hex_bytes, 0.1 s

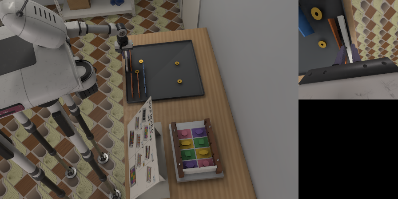R -240 1275 1227, 0 100 1, -100 0 -7, 19. Base. Camera 1336, -6 82 57, 100 7 0

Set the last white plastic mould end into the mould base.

7F57FA85C800800800D32800800800
